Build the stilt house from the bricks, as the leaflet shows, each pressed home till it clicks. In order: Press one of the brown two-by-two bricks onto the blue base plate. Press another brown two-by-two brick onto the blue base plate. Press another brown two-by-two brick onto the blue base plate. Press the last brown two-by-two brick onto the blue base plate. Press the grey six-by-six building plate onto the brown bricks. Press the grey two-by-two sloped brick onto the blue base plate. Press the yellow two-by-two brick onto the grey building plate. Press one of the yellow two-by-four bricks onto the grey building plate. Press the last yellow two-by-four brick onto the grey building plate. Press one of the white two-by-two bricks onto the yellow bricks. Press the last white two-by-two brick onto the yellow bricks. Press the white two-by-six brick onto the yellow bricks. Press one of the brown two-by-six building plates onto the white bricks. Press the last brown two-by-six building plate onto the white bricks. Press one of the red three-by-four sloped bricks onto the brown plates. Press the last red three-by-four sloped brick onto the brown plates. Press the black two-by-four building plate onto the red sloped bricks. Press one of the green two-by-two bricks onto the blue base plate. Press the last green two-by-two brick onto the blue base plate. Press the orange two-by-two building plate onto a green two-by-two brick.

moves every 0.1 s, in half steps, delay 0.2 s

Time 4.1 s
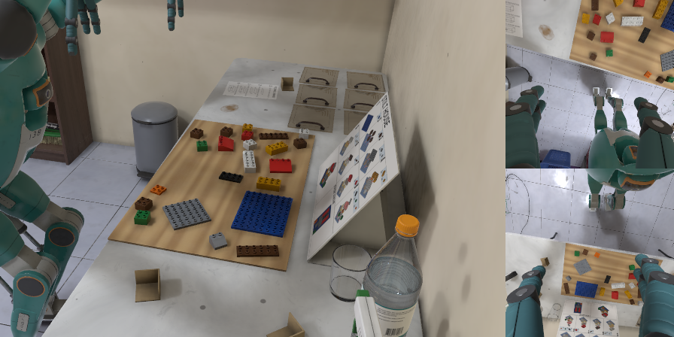C531 R413574504500600501496499600126t500425646i512574647m488574647e405552439 L446586598500600499504499400126t500575645i512426647m488426647e402562648

L500498500
B505501496
B516504489
B530507480
B543509471
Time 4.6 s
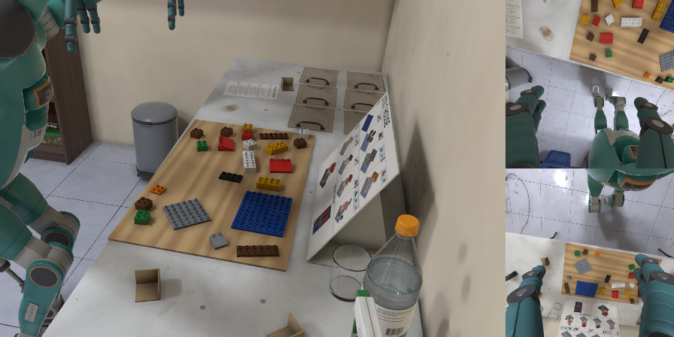C531 R414573503500600501498499600126t500425646i512574647m488574647e407552438 L449585596501600499502499400126t500575645i512426647m488426647e406562647

B552511464
B558512460
B561512458
R500500500 B560512458
B556511461
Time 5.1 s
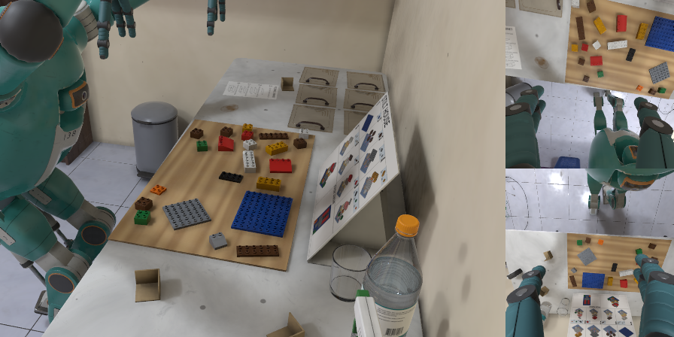C531 R437573498500600501511499599126t500425646i512574647m488574647e420552435 L484585586501600499489499401126t500575645i512426647m488426647e448562642

B549510466
B539509473
B527506481
B514503490
hold
